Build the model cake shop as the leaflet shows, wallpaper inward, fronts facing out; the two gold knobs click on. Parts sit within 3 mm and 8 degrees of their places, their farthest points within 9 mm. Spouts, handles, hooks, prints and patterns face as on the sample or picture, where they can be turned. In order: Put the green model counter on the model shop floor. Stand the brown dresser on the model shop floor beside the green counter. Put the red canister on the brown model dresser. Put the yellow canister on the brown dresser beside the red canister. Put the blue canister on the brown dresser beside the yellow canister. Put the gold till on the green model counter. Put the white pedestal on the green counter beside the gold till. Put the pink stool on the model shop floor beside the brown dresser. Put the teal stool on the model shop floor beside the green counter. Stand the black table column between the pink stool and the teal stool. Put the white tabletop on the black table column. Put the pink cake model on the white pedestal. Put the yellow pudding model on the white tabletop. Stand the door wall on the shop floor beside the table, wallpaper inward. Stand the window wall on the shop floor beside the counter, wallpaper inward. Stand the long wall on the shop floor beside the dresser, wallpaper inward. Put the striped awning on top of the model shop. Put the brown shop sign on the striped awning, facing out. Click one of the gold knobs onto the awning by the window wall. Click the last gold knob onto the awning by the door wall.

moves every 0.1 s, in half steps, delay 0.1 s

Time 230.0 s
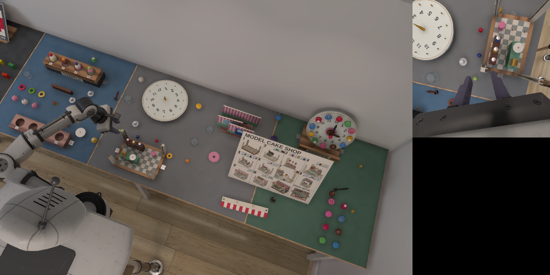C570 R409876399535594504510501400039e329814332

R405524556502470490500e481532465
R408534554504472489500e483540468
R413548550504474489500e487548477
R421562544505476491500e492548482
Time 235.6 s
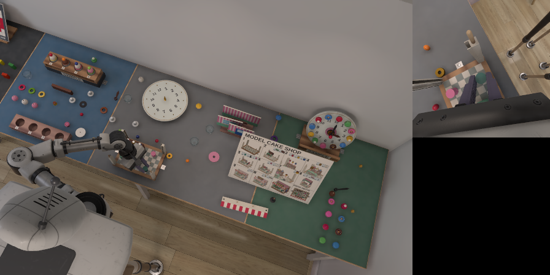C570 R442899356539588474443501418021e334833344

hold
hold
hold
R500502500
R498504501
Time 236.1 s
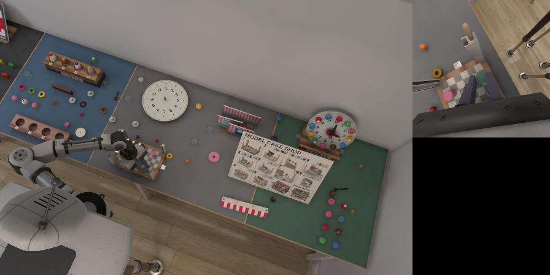C570 R442900356539588474443501418021e335834345

R498508501
R500510500
R500512500
R500512500
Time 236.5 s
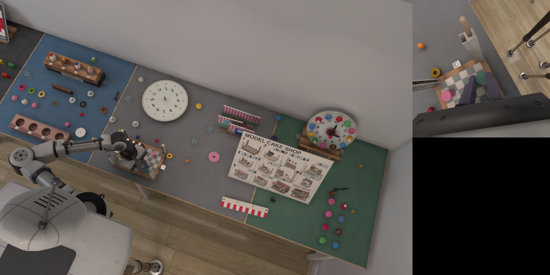C570 R442902356539588474443501418021e335835345

R500510500
R500510500
R500510500
R500512500
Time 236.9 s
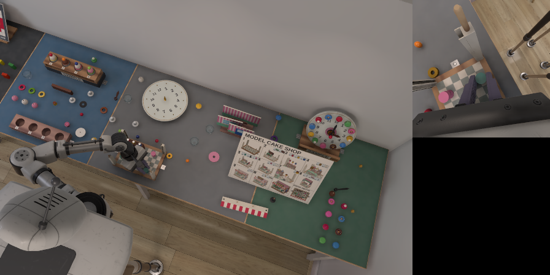C570 R442904356539588474443501418021e335836345

R500510500
R500500500
hold
hold
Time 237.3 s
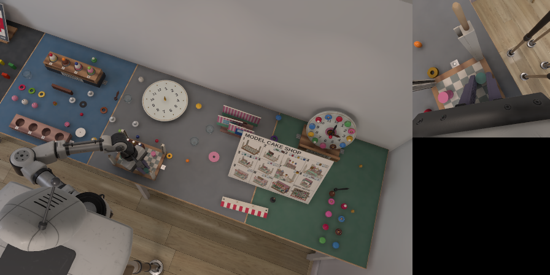C570 R442904356539588474443501418021e335837345

hold
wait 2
R500500500500500500512
hold
hold
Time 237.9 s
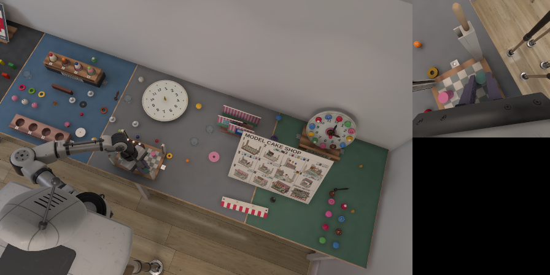C570 R442904356539588474443501418021e335837345

hold
R500492500
R500476500
R500454500
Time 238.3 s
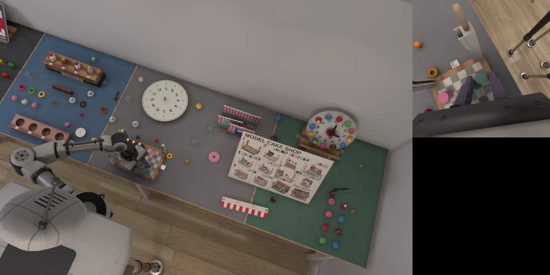C570 R442904356539588474443501418033e335836345

R502434499
R506418499500502500497
R514406496500504500500
R523400492500508500500e516446519
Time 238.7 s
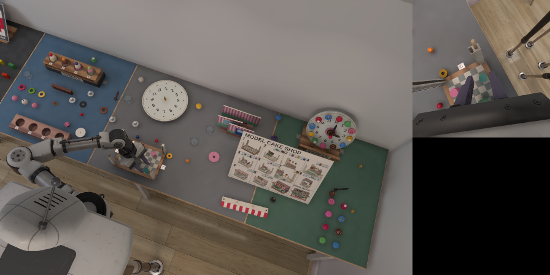C570 R442891356539588474443501418033e334831345

R537404485501514502500
R553418477502520504500
R572442471504526505500
R586470466504530505500
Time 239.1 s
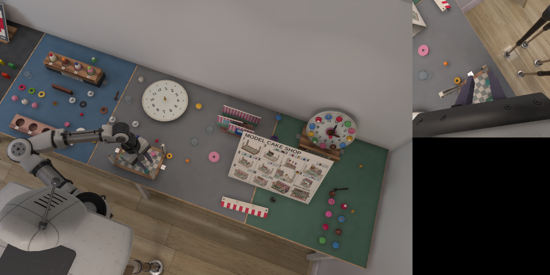C570 R449872353535589472435501424030e341820352

R592498461504532505500e610476588
R592522461504532505500e620484581
R589538465506532504500e623494570
R586548466506530504500e623506560
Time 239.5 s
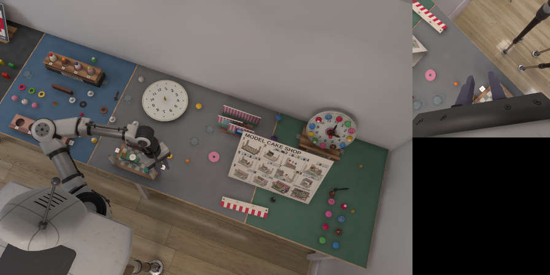C570 R467870345524592468420500440030e364814370

R582554468505528502500e621512547
R577554471505526502500
R568552475507524501500
R556546478504520500500
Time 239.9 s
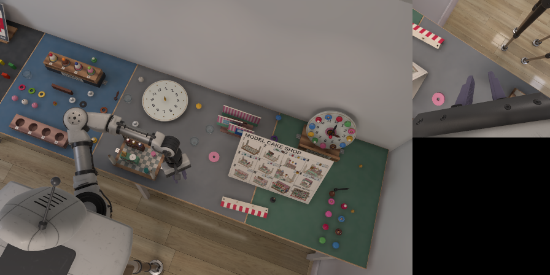C570 R484881339515593467409500458030e390816381

R541536483504514500500
R524522491503508501500
R511510495502504499500
hold
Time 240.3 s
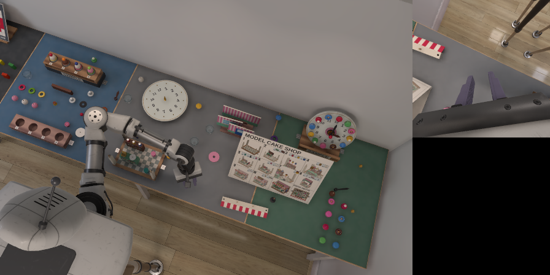C570 R494888335510594469405500469030e404820383

R500500500
hold
B501499500
B504494500
B509486500
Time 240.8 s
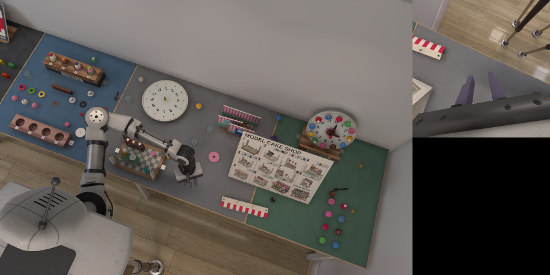C570 R494889335511594469405501469030e404820383

B514477500
B519470500
B522465500
B524462500
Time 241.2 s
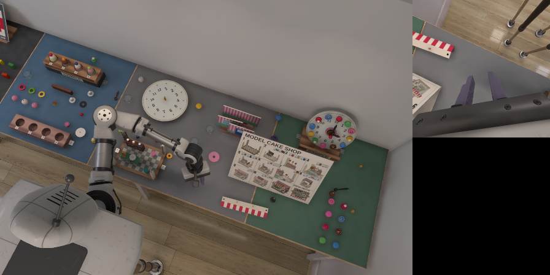C570 R504889337511594469405501469030e414820385

B525461500
B524462500
B522465500
B519471500
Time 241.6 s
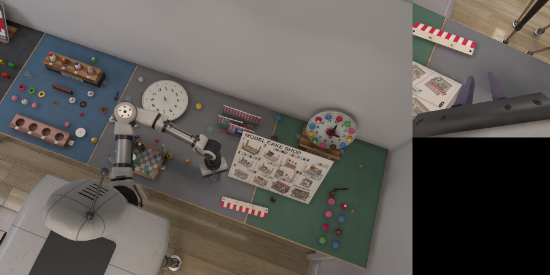C570 R522889342511594469405501469030e432820390

B515477500
B510485500
hold
hold
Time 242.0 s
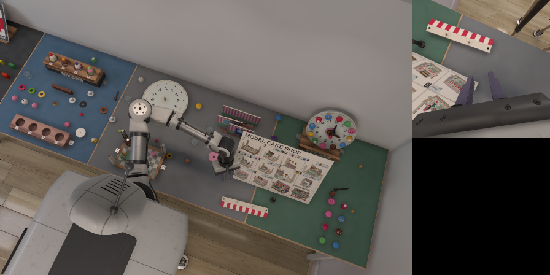C570 R534889345511594469405501469030e444820392

hold
hold
hold
hold
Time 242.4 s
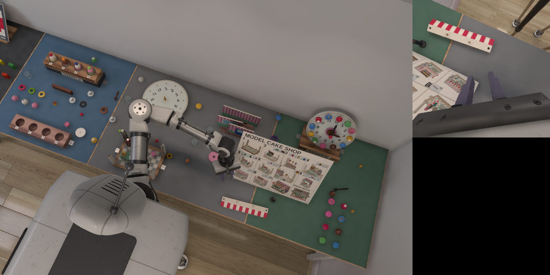C570 R534889344511594469405501469030e444820392

hold
R517502494502506499500
R538504487503514501500
R558504477505520502500
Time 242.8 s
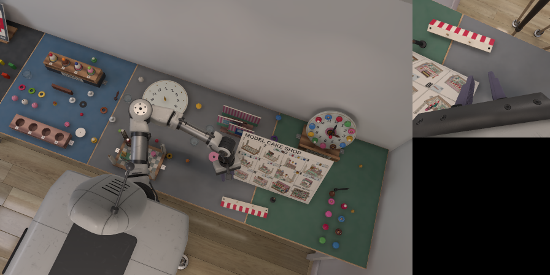C570 R535889344511595469404501471030e446821392

R572506471505524502500
R584506467507530501500e614498484
R593508467509534500500e621496474
R597508468509534500500
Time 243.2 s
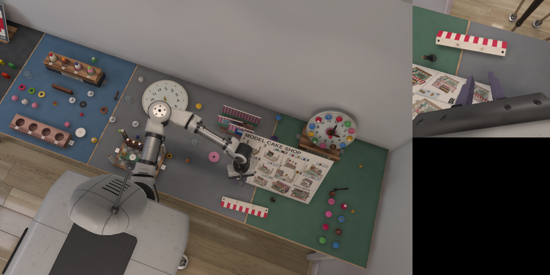C570 R550890339504596471401501488030e466822391

R598510465509534500500
R598512465508534498500e613508449
R597514466510534498500
R588516470508530498500
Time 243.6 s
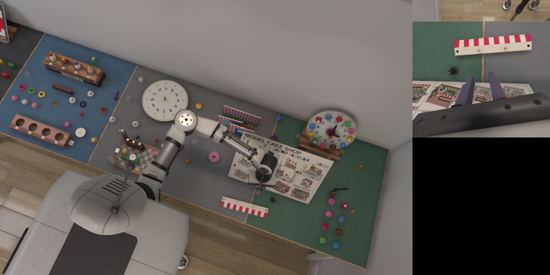C570 R570892332497597477401500513030e491823382

R574518474505526497500
R554520483505518497500
R535518490504512498500
R517512494
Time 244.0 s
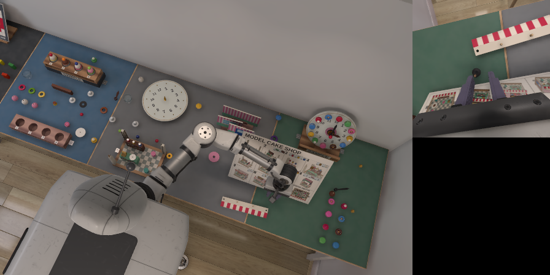C570 R586896327494598482405500532030e508827371

R505504497501502497500
R500500500
hold
R501502502
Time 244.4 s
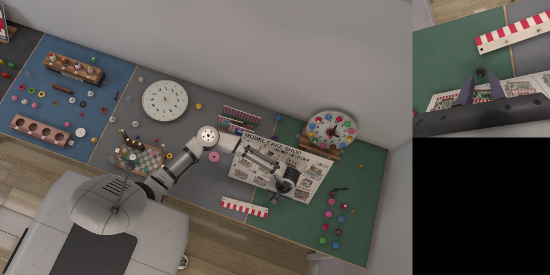C570 R588897326495598483406501534030e510828370

R504516503e506500495
R506530504
R505538502
R504536498
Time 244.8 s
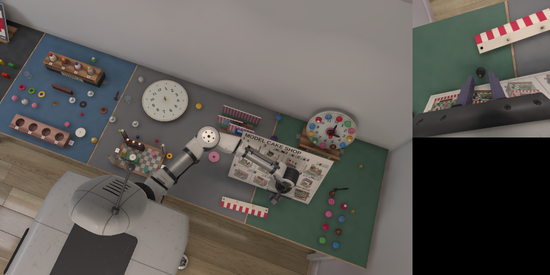C570 R589901326495598483406501534030e510829369

R500530496
R499520498
R499510498
hold
